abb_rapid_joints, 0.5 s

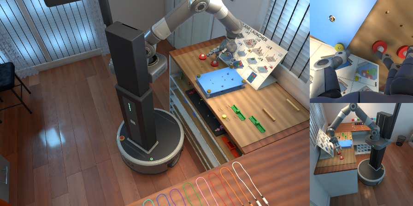R joints 56 42 25 98 -35 54 -126, 513 -338 881, 0 3 -100, 2 100 3, 74, tips 0 -44 175, 30 125 157, 0 52 178, -30 125 157. Torso joints 757. Base. Camera -794 -793 1955, 49 44 -76, 62 -78 -5
MoveAbsJ [55.9,41.7,24.6,98.0,-34.7,54.0,-125.6], vmax, fine, tool0;
g_MoveTo 73.5;
Set_thumb [0.0,-44.4,175.0];
Set_index [30.3,124.6,156.8];
Set_middle [0.0,52.4,177.8];
Set_ring [-30.3,124.8,156.8];
Set_torso [756.9];
Set_base [0.0,0.0,0.0];

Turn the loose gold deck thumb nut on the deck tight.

MoveAbsJ [58.3,42.2,24.4,96.9,-34.9,54.4,-128.8], vmax, fine, tool0;
g_MoveTo 89.9;
Set_thumb [0.0,-60.0,175.6];
Set_index [30.3,123.9,157.5];
Set_middle [0.0,52.7,177.7];
Set_ring [-30.3,124.7,156.9];
Set_base [0.1,0.0,-0.1];
